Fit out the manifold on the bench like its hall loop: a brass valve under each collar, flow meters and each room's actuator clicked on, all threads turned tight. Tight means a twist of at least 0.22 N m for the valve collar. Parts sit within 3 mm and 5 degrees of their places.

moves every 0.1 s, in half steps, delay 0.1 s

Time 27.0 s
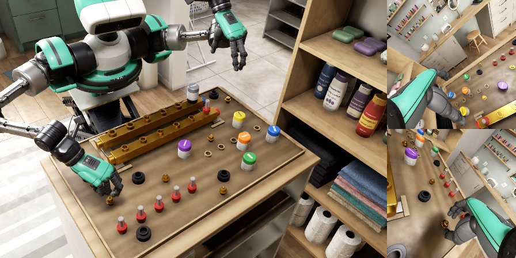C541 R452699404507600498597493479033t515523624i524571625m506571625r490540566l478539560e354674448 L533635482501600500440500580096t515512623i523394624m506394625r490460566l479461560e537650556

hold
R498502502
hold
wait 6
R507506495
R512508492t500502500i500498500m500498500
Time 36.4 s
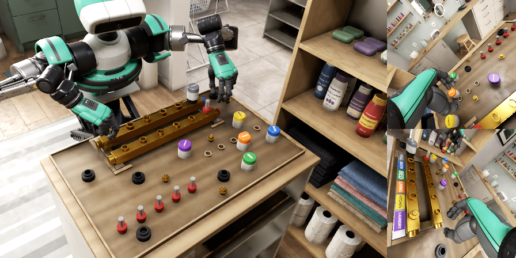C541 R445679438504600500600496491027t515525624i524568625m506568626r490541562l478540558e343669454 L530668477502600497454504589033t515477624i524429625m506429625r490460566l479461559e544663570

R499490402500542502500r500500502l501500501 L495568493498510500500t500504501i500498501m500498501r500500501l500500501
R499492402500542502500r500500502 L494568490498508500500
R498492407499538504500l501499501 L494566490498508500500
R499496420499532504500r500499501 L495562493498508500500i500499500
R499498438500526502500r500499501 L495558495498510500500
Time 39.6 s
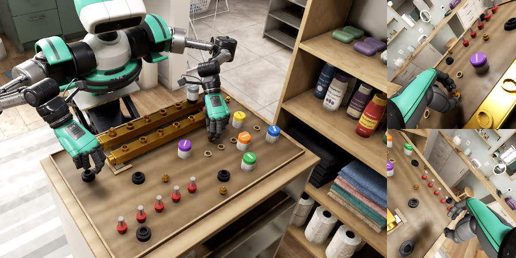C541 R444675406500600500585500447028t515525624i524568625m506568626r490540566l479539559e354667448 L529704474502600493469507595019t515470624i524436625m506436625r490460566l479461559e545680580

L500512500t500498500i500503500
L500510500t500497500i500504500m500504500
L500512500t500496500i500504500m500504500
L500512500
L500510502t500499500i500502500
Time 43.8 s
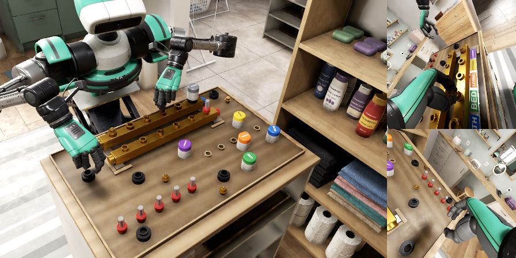C541 R444675406500600500585500447028t515525624i524568625m506568626r490540566l479539559e354666449 L485691495498600493538507592006t513463623i524444624m506440625r490457556l478458551e546677582

Lm500512495
hold
L500512502t504477491i497510496m499515493
L500518502t505475489i497511495m499516492e501496506
L500524502i497512495m499517492
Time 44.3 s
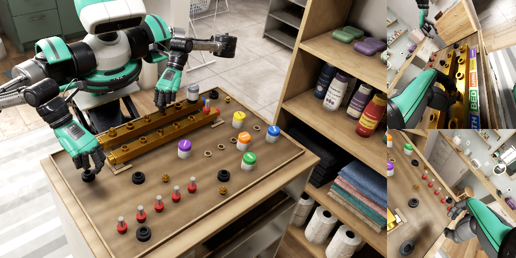C541 R444676406500600500585500447028t515525624i524568625m506568626r490540566l479539559e354667449 L485692494498600493538507592006t514464623i524444624m506441625r490457556l478458551e546677582

L500530500t505475489
L500536500t505473488m498515493
L500544500
L500544502
hold
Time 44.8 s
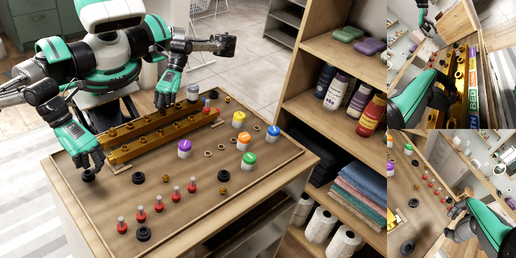C541 R444675406500600500585500447028t515525624i524568625m506568626r490540566l479539559e354666449 L485694494498600492538508592006t514464623i524445624m507441624r490457556l478458551e545678583

hold
L502538500
hold
L502536500
L502522500
L500510500
L500504500
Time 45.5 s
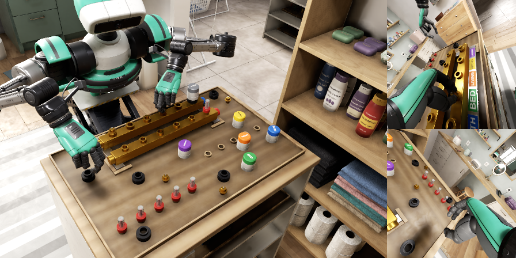C541 R443676406500600500585500447028t515525624i524568625m506568626r490540566l479539559e354667449 L485694494498600491538509592006t514464623i523445624m507441624r490457556l478458551e545678584

L500500502
L500498502502500500500
hold
hold
Lt503480492i498509496m499511495
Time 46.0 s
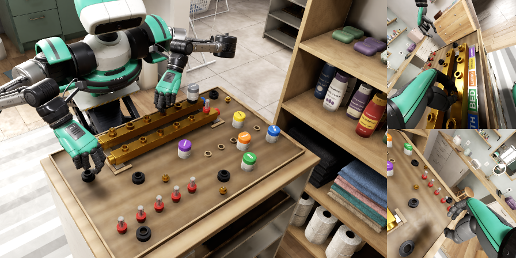C541 R444675406500600500585500447028t515525624i524568625m506568626r490540566l479539559e354667449 L485694494497600494538507592006t514463623i524444624m507441625r490457556l478458551e546678582

L500500500t501493498i499503499m500504499
Lt500501500i500499500m500499500
L500502502t500501500i500499500
Lt500501500i500498500m500498500
Lt500502500i500498500m500498500
Lt500506500i500494500m500495500r500501501l500501501
Lt501508500i500490500m500492499r500501502l501502503
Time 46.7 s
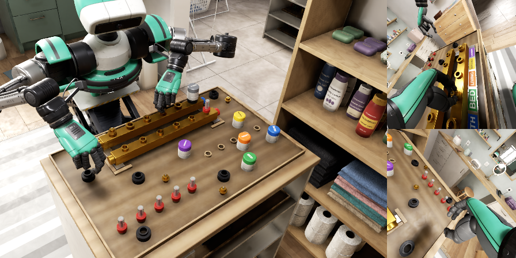C541 R444675406500600500585500447028t515525624i524568625m506568626r490540566l479539559e354666449 L485694495497600494538507592012t514466624i524441625m507437625r490457556l478458551e546677583

Lm500494500r500502506l501502505
Lm500498500r500501504
Lt500502501i500499501r500503504
L500502500r500502503l500500502
L500498500t500504500i500497500m500498500r500501503
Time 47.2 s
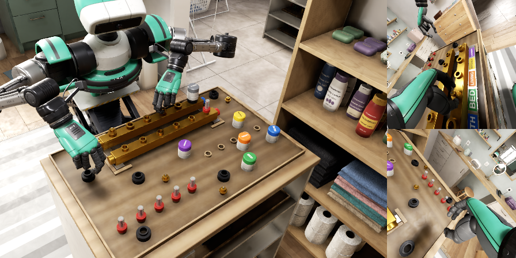C541 R444676406500600500585500447028t515525624i524568625m506568626r490540566l479539559e354666449 L485694495497600494538507592028t515474624i524432625m507431625r490460561l479461556e546677583

L500478498l500500502
L501458488r500500502l500500502
L504456454r500499502
L507470420e495482417
L512488398e489486410
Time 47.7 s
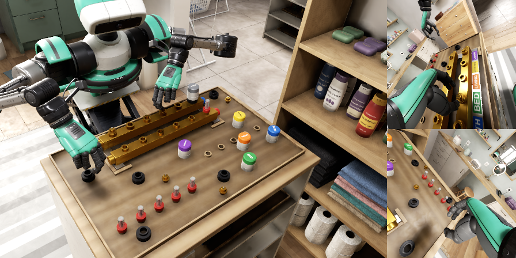C541 R444675406500600500585500447028t515525624i524568625m506568626r490540566l479539559e354666449 L485687491497600494538507592034t514478624i524429625m507429625r490461565l478461559e546675577

L513500392e484490413
L512508390
L511512392
L511516392
L511520392
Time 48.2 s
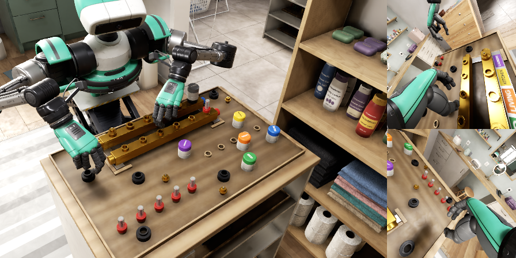C541 R444676406500600500585500447028t515525624i524568625m506568626r490540566l479539559e354667448 L487686465497600495538506592034t515478624i524429625m507429625r490460566l478461559e541674555

L511524392
L513526394
L511530402e456494437
L511532412e457494444
L509534428e463498455
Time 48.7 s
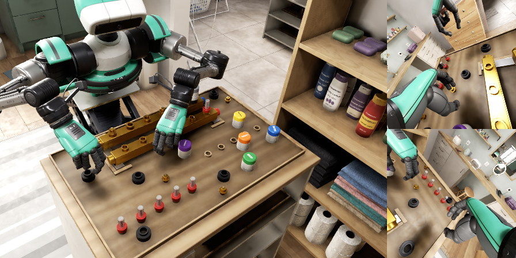C541 R444676406500600500585500447028t515525624i524568625m506568626r490540566l479539559e354667449 L490692439497600495538506592034t515478624i524429625m507429625r490460566l478461559e531674537

L508534444e469504465
L504530464e480504479
L502526480e490504492
L501516494498500500500
hold
